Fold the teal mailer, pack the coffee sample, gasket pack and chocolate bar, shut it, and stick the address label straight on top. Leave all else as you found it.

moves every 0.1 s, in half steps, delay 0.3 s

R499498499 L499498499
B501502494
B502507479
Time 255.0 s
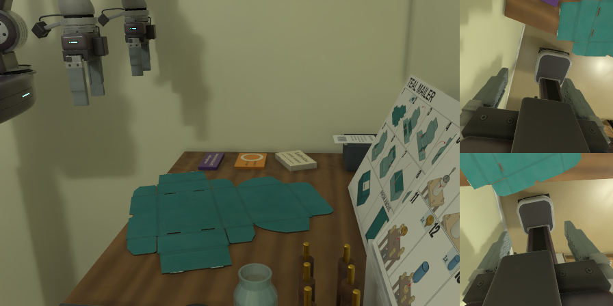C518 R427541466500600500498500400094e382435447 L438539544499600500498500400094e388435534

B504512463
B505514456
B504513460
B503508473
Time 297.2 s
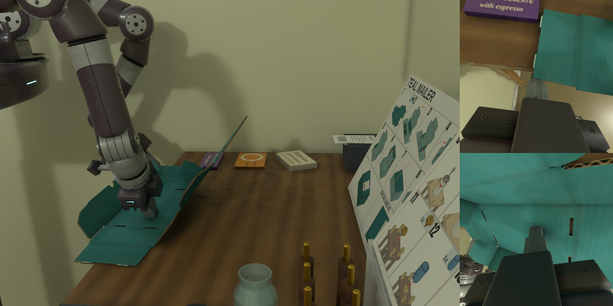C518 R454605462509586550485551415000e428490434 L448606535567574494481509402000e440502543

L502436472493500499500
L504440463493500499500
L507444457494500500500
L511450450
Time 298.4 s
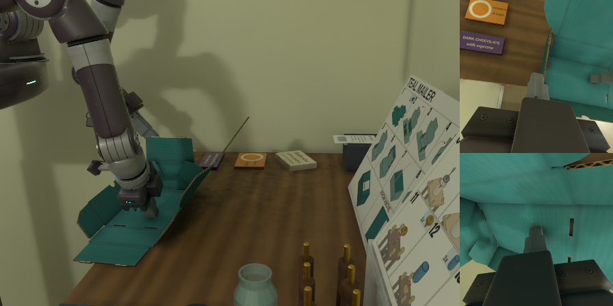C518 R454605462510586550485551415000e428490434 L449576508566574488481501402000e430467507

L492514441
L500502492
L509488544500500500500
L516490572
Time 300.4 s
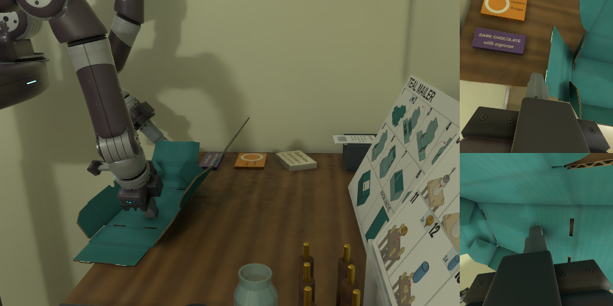C518 R454605462509586550485551415000e428489434 L452584528565575489481502402000e438476536

R499484450507508490500 L552488461518512536500
R502494448507508490500 L533494441510516545500
R504498449507508490500 L519496436506518549500
R502498450508508488500 L510496433506518549500
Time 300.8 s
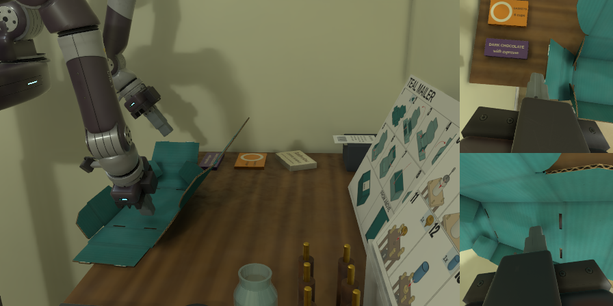C518 R453601454515584552484554417000e426485427 L458577525551586496474511404000e432458527

R502496450508508488500 L504496433509520549500
R501496449508508491500 L499500436512522546500
R502496448507508490500 L495512444511536532500
R504498449507510490500 L494526451505552518500
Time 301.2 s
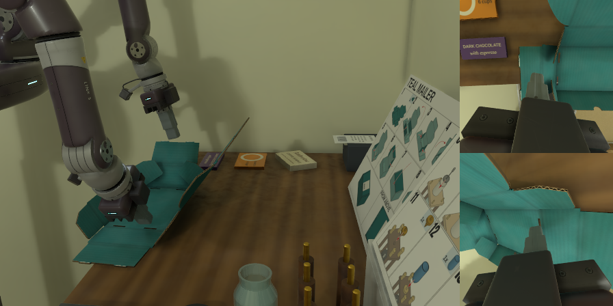C518 R454600442525579555484560421000e423487416 L461577510516599496458504409000e429454518

R507498452507508490500 L493536458502564507500
R514498453505506491500 L490540461500572500500
R524500457503504494500 L490542461499576499500
R531502463 L490544461499576499500
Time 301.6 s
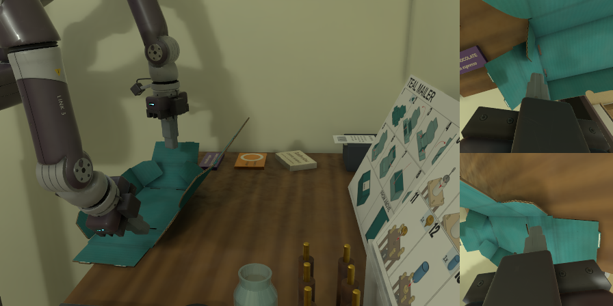C518 R455600431534574558484565426000e419489405 L460582499499600501428500431000e432461509

R538504470 L490544461499574499500
R543504480500502500500 L490546461500572500500
R548504492 L490556464500566500500
R548506504 L492562471499556499500
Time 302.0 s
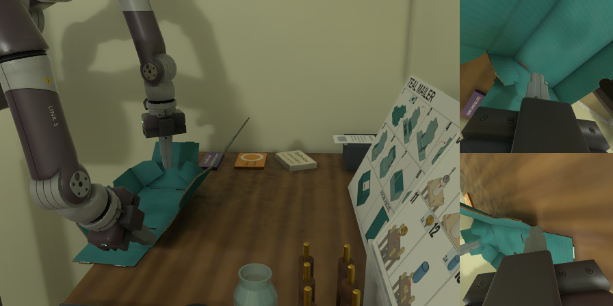C518 R462600422537572558484567427000e419493401 L458592490500600500402500481000e433470502

R545506517 L495550485499534499500
R538504530 L497530497
R524502541 L499516501
R512502546 L497510503
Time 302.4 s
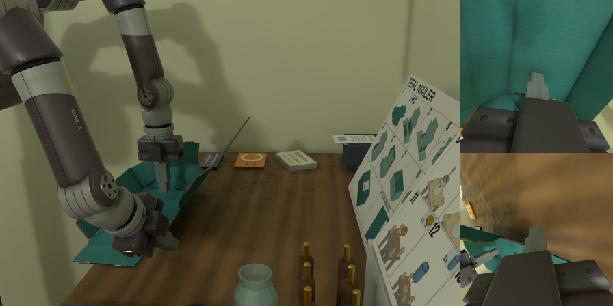C518 R472602422537572558484567427000e421499403 L457604484500600501402499521000e434481496

R501500531 L497506503
R499498513
hold
hold
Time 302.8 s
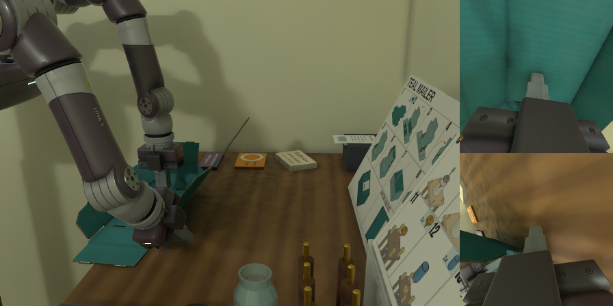C518 R476603430537573558484567427000e424500409 L457606484500600500402500521000e434483496

hold
hold
hold
R499496504
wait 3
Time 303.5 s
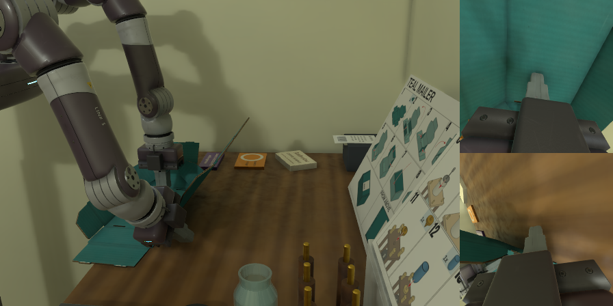C518 R476602430537572558484567427000e424499409 L457606484500600500402500521000e434483496

R490498502 L499510501
R477496501 L499518501
R459498500
R448498501
R440494510
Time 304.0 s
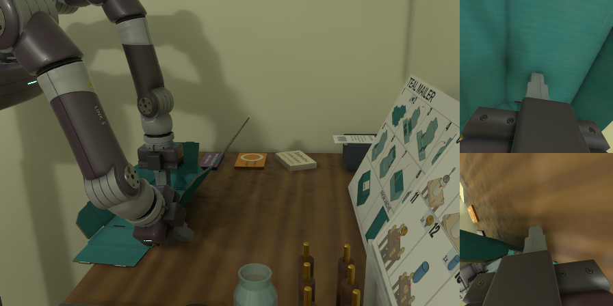C518 R474602430537572558484567427000e423498409 L457606484500600500402500521000e435484496

R439490522
R450482536
R464474545
R477476555
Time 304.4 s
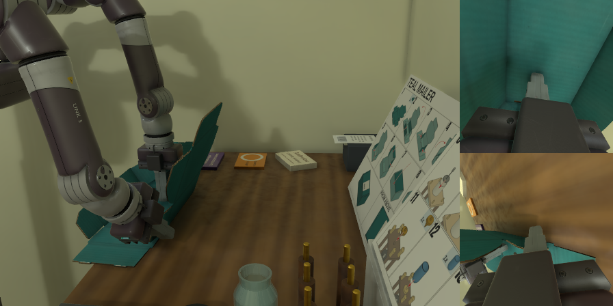C518 R463600431538572558484567427000e421492407 L457606484500600500402500521000e435484496

R488484560
R505494562
R516502556
R513502536
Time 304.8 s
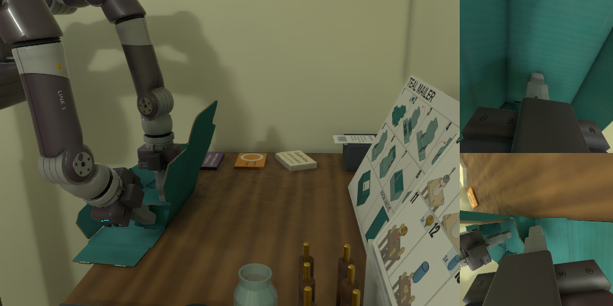C518 R456596442538573558484566427000e422486414 L457606484500600500402500521000e435484496

R503500506
R491500456
R480504419
R453508418
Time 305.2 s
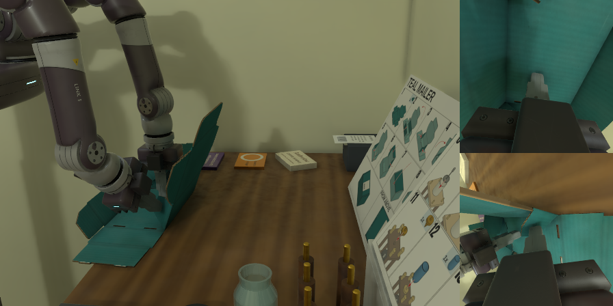C518 R459596451537573558484566427000e424486420 L457606484500600500402500521000e435484496

R425514436
R406514457
R398512469
R394508473
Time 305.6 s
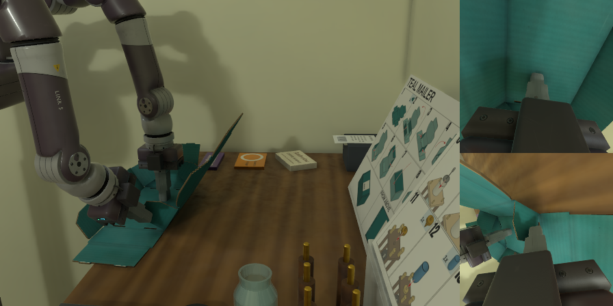C518 R451597436538572558484567427000e418487406 L457606484500600500402500521000e435484496

R400508479
R439504490
R480502498
hold
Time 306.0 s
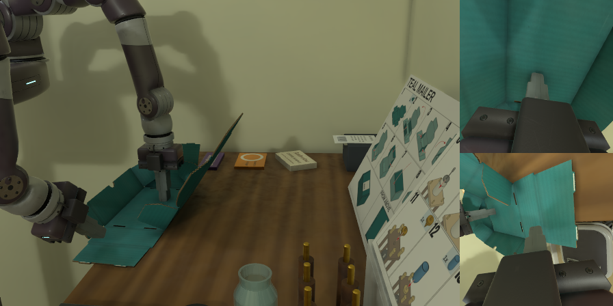C518 R429599429538572558484567428000e408489392 L457606484500600500402500521000e435484496

hold
hold
hold
R500500500
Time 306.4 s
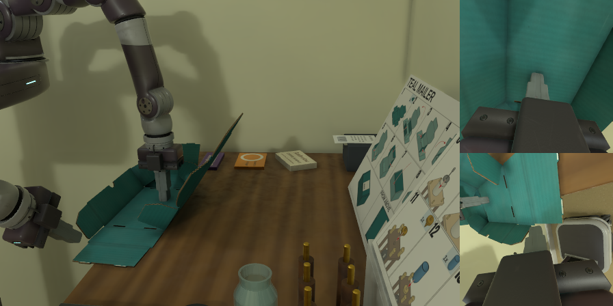C518 R424600429538572558484567427000e406489391 L457606484500600500402500521000e435484496

R501500499
hold
hold
hold
R469506528
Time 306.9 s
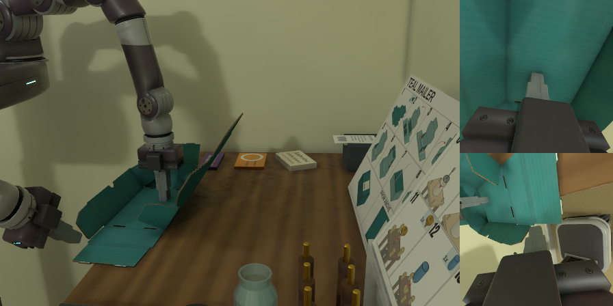C518 R424600428537572558484567427000e406489391 L457606484500600500402500521000e435484496

R444512555
R471510563
R515504557
R545496531
R557486503
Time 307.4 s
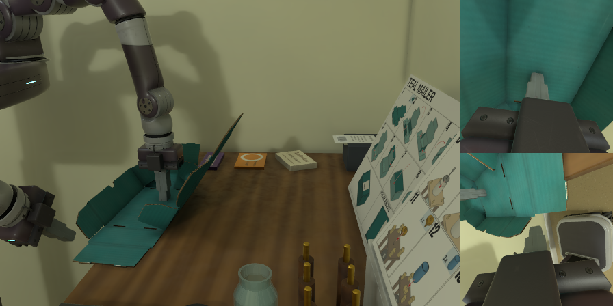C518 R417602436538572558484567427000e407493395 L457606484500600500402500521000e435484496

R559480500
R559478513
R551478531
R540482545
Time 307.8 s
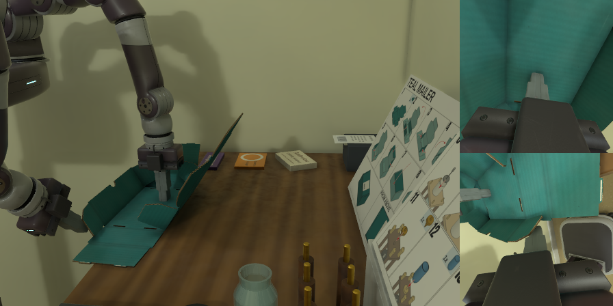C518 R426600441537572558484567427000e413489403 L457606484500600500402500521000e435484496

R528490556
R515498557
R507500537
R499500504
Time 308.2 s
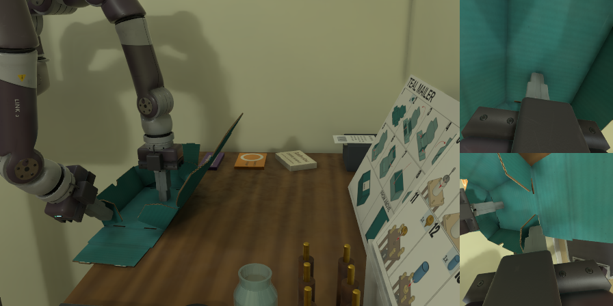C518 R436596448537573558484566427000e419485415 L457606484500600500402500521000e435484496

R487502458
R478506417497502497500
R485506402486506495500
R496504407473510494500
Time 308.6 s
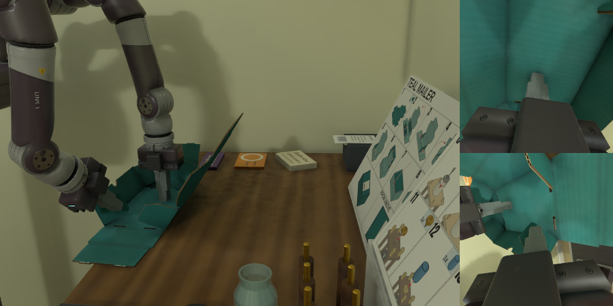C518 R437596452537572558484567427000e419486415 L457606484500600500402500521000e435484496

R494502429464508494500
R482498451462506497500
R472496469460504499500
R468494476460502502500
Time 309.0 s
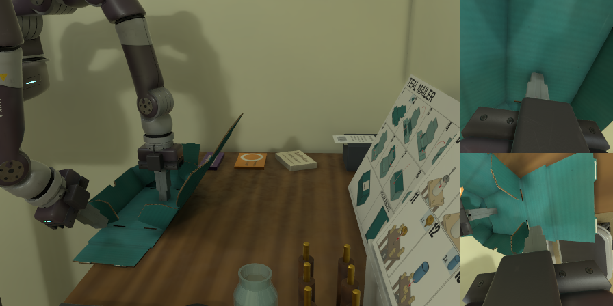C518 R434597433543578546483557420000e412483404 L457606484500600500402500521000e435484496

R464494480459502503500
R462496482460502502500
R461502483460504499500
R464510483462504497500
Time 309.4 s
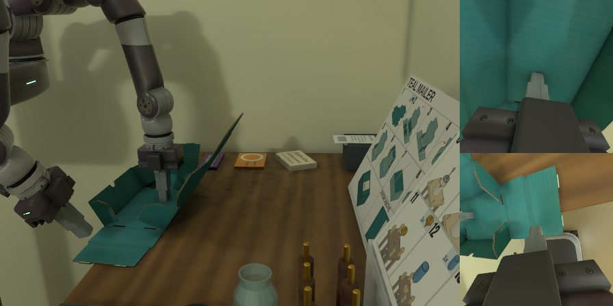C518 R428596426545587521481533407000e409477411 L457606484500600500402500521000e435484496

R471538484468502490500
R481562488477502481500
R487546493485502486500
hold
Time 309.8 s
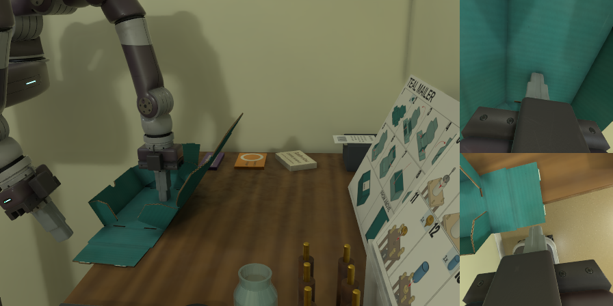C518 R420598422547588496479507402000e409482419 L457606484500600500402500521000e435484496

hold
R499500501
hold
hold
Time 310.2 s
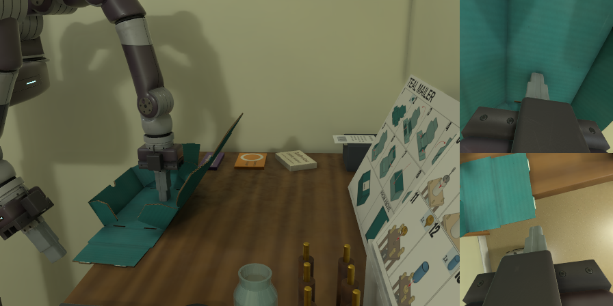C518 R418605421553584488478500402000e409492421 L457606484500600500402500521000e435484496

R515518498498500490500
R528532496495500479500
R534532496495500479500
R535520494496502483500
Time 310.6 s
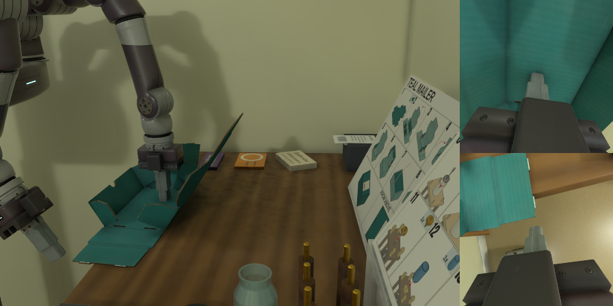C518 R419607420556582488478500402000e409495421 L457606484500600500402500521000e435484496

R524486495498502490500
R510450495
R504436501 L497520503
R505434507
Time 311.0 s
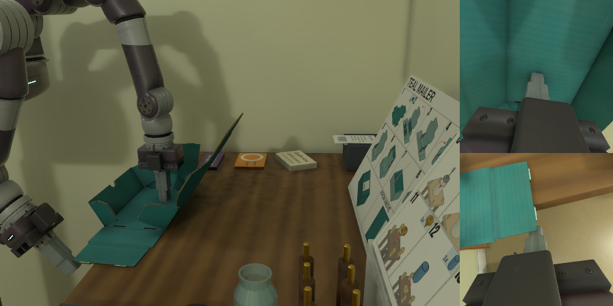C518 R425610419565574485477500403000e409502422 L457606484500600500402500521000e435484496

R508436515
R509438522
R513440531
R518444536
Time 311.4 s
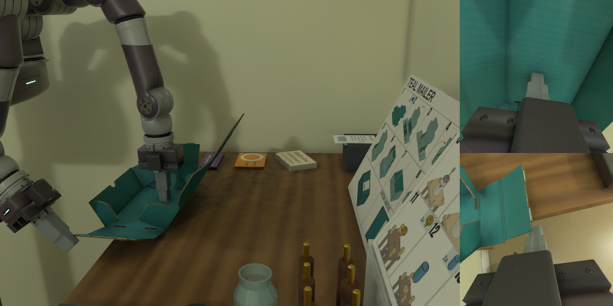C518 R425596420565575485477500403000e409487424 L457606484501600500402501521000e435484496

R526450540
R530456544
R534462548
R539466549
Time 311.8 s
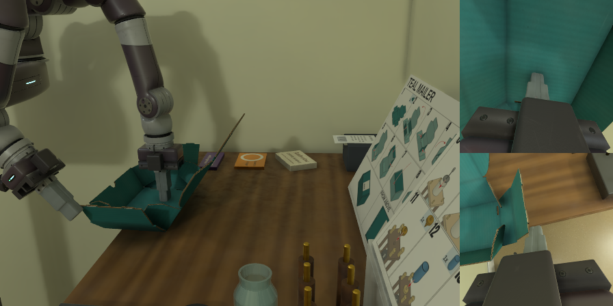C518 R428584427565574485477500403000e408474436 L457606484501600500402501521000e435484496

R544476549
R547482549
R550488546
R550494543500498500527
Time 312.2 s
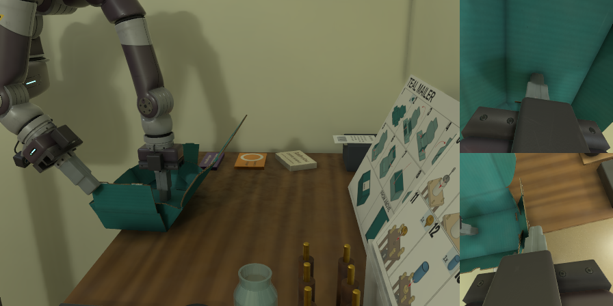C518 R436577437565574484477500403000e406465448 L457606483501600500402501521000e435484496

R547502532
R542510520503500500535
R536520511
R530528506500500500514
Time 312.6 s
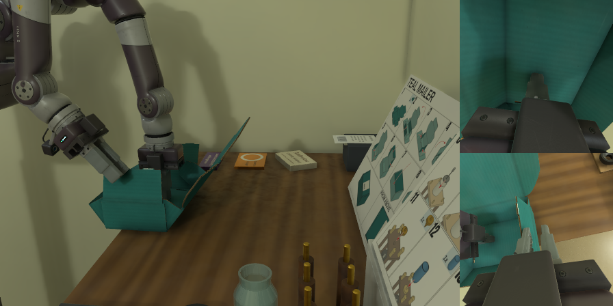C518 R446576446565574485478499403027e406464455 L457606483501600500402501521000e435484496

R526540505
R524546506
R514532502
R506512500
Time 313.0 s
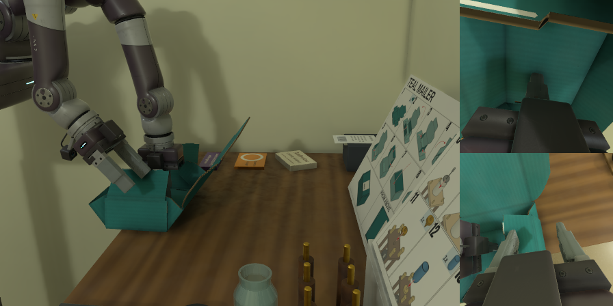C518 R453582447565574485478500403068e410470455 L457606483501600500402501521000e435484496

hold
hold
L495490509501500501528
L493460513501500501540
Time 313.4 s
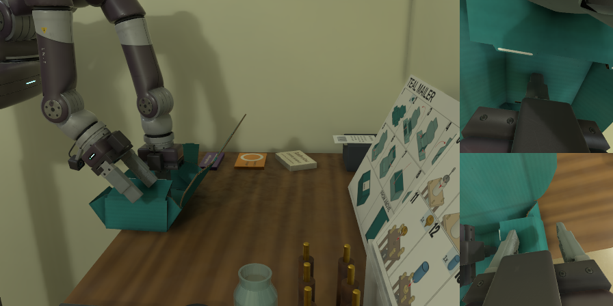C518 R455585448565574486478501402068e412474456 L457606483501600500402501521000e435484496

L501436514500500500539
L499430521500500500540
L499430537500500503528
L502438554500502503514
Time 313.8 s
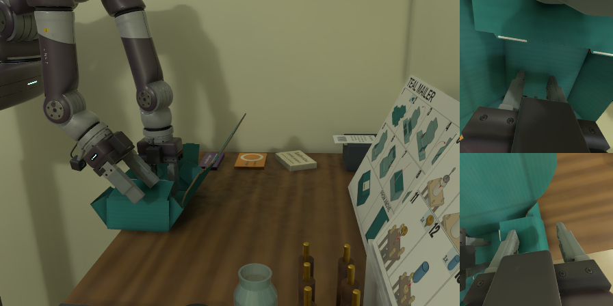C518 R456586448565574486478501402068e412474455 L457599486500600500402500521055e433476497

L509458573
L512478582501500501500
L508492553
L501496520
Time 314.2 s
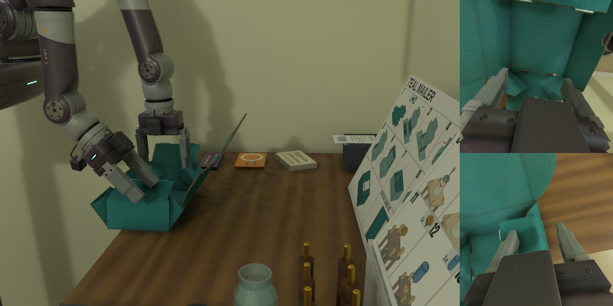C518 R456586448566574486478501403068e412474456 L458587497500600499402500522094e432465507

L499498501
hold
hold
L500510500502496510500
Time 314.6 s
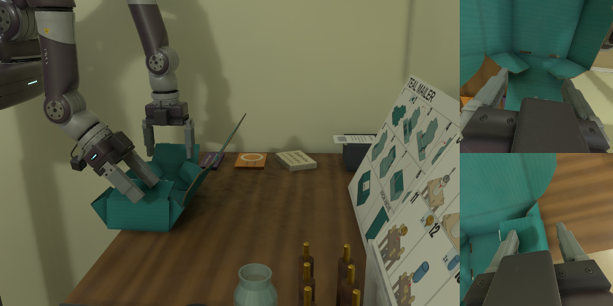C518 R456586448566574485478501403068e412474456 L459586503499600500402499522094e433464511

L499520499504492517500
L487518499503494514500
L477510501502498504500
L479512502498500493500
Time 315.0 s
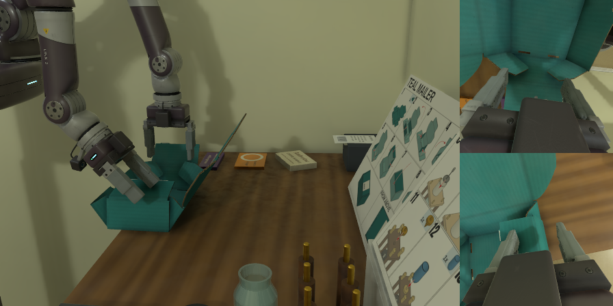C518 R456586448566574485477501403068e412474456 L459588503492600501402492519094e435467511

L487514502497500486500
L492510500498500490500
hold
hold
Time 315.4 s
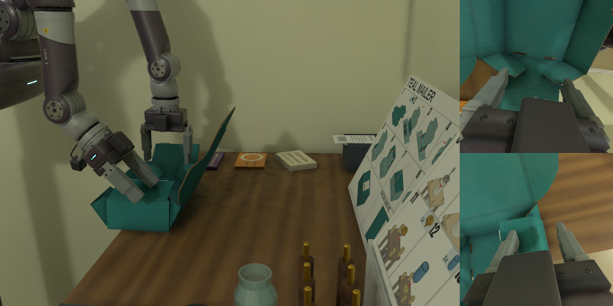C518 R456586448566574485477501403068e412474456 L457590503498600500402498518094e435467511

R501484487499494501485 L494510500500500503500
R505466477499492501471 L494512500
R505466472500494500500 L494514497500500503500
R502474469500496500486 L495514493500500503494
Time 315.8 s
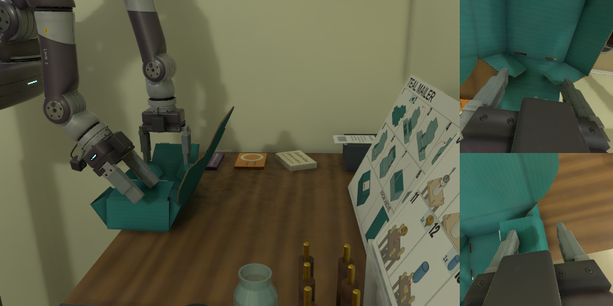C518 R456584447566574486479500402059e412472454 L457590503498600500402498518094e435467511

R497480468 L495516490
R495482470 L495518490500500503481
R496490480 L495520490
L497522492502502504470
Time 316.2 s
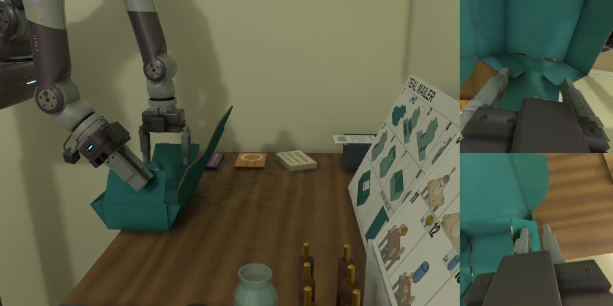C518 R456579442566574489483501402024e410468449 L456590503498600500402498518093e435467510

L497522492
L497520492499500501490
L497522492
L497520492499500499490
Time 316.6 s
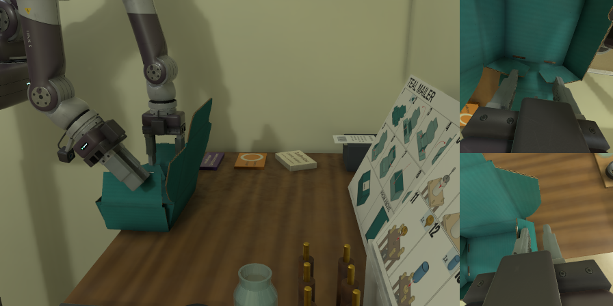C518 R455577438566574489483500402024e409465445 L456591501496600501402496518062e435468509

L497524492500500497500
L497522492498500496492
hold
hold
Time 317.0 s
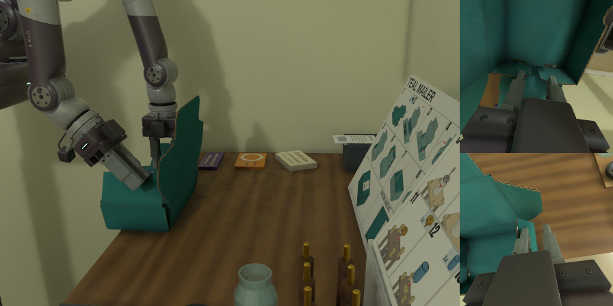C518 R455577438566574488482500402024e409465445 L457592500497600501402497518039e435469508

hold
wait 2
R500506524500500500523 L496516502501500501497
R502516545500500500539
R505526542 L496514502500500500500
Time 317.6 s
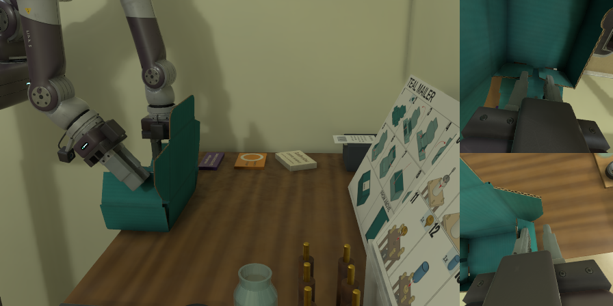C518 R455577438566574488482500402025e410465445 L457593499498600500402498518030e435470507

R508534529 L496512502
R512540517500498500500
R514540508
R513536501
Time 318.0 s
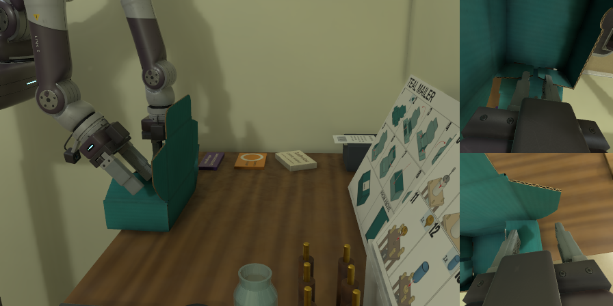C518 R456581446566574488482500402063e411471452 L457593499498600500402498518025e435470507

R510532498500500500497
R507528501
R506526503500500500497
R504524501
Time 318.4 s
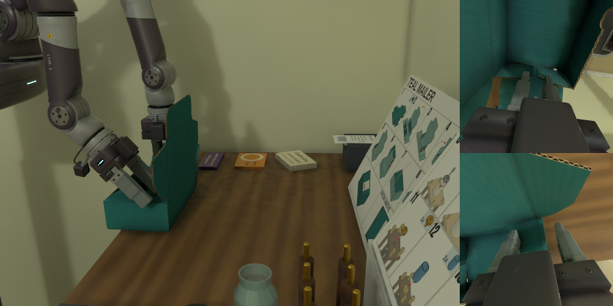C518 R459590447566574489483500401062e414479453 L457593499498600500402498518025e435470507

R501522499500500500497
R500520492
R497518486497500500497
R498520485496500502500
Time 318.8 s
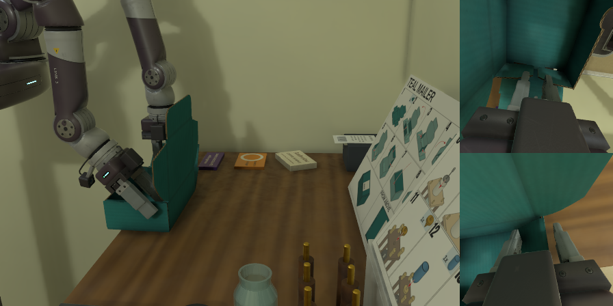C518 R461595447566574489483500401055e416484453 L457593499498600500402498518025e435470507

R498520487493500502497
R498512493
R499502499497500500497
hold
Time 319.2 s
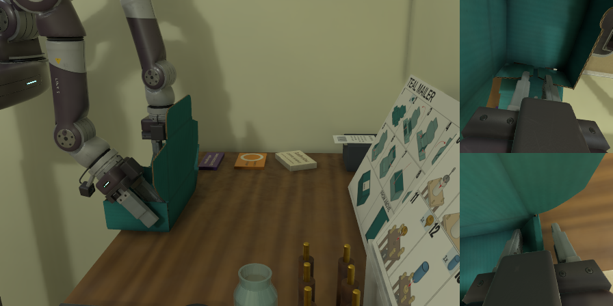C518 R460600445566574488483499401049e417489452 L457593499498600500402498518025e435470507

R499500499499500501497
hold
R498500496500502500497
hold
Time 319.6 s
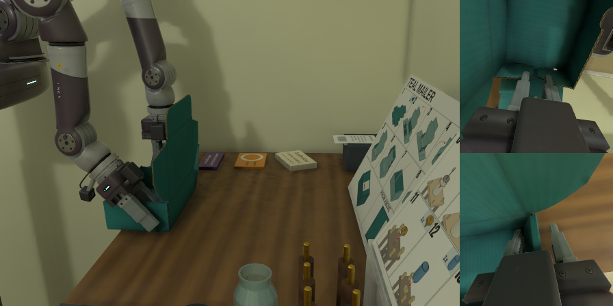C518 R460601444566574487483497401044e417489452 L457593499498600500402498518025e435470507

R498500496500500500497
hold
R498500496497502500497
R498500496497502500500
